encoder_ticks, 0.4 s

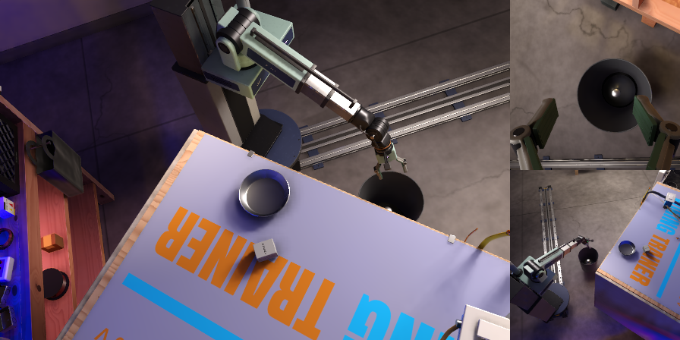R joints 5 70 87 87 -13 -43 -122, 746 -93 720, 44 -20 -88, -76 -59 -25, 85. Torso joints 646. Base. Camera 921 -912 2446, -35 30 -89, 85 51 -16
2101,2846,87,87,1896,1555,665,85,646,0,0,2048

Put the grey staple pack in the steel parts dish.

2143,2945,53,53,1914,1528,811,85,646,0,0,2048
